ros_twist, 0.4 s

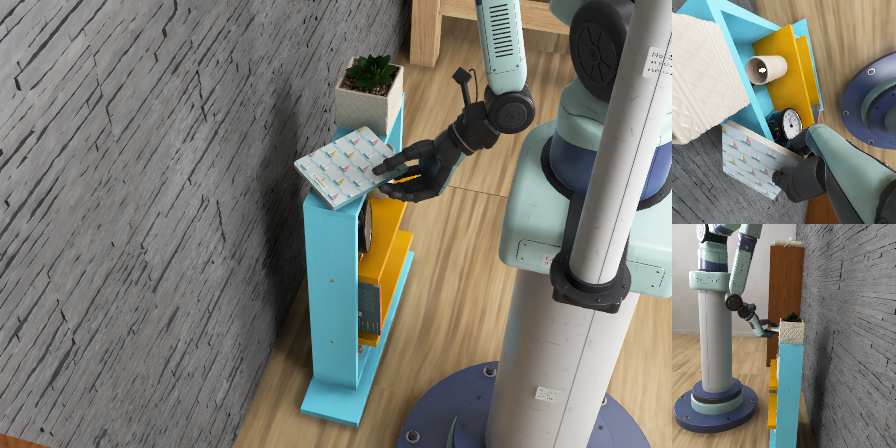R 175 331 541, -53 84 -9, 17 0 -99, 3, tips 16 36 124, 23 54 125, 4 53 125, -12 48 122, -28 51 110. Camera -894 64 1608, 65 21 -73, 29 -96 -2

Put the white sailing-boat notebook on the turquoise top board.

twist: {linear: {x: 0.000, y: 0.001, z: -0.014}, angular: {x: -0.01, y: -0.01, z: 0.00}}
gripper: {position: 0.000}
thumb: {thumb_x: 0.000, thumb_y: 0.000, thumb_z: 0.000}
index: {index_x: 0.000, index_y: 0.000, index_z: 0.000}
middle: {middle_x: 0.000, middle_y: -0.001, middle_z: -0.003}
ring: {ring_x: 0.000, ring_y: 0.000, ring_z: 0.000}
little: {little_x: 0.000, little_y: 0.000, little_z: 0.000}
